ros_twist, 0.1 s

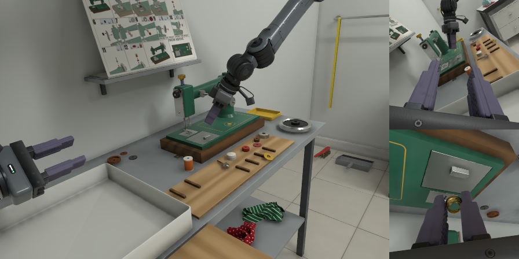R 235 -183 125, 46 25 -85, -53 85 -4, 21. L 153 328 225, 1 -100 0, -72 -1 -69, 38. Base. Camera -373 507 449, 66 -66 -36, -73 -68 -7

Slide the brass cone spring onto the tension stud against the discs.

right_twist: {linear: {x: -0.003, y: -0.009, z: 0.025}, angular: {x: 0.49, y: -0.19, z: -0.46}}
right_gripper: {position: 0.020}
left_twist: {linear: {x: 0.000, y: 0.000, z: 0.000}, angular: {x: 0.00, y: 0.00, z: 0.00}}
left_gripper: {position: 0.038}
cmd_vel: {linear: {x: 0.000, y: 0.000}, angular: {z: 0.00}}
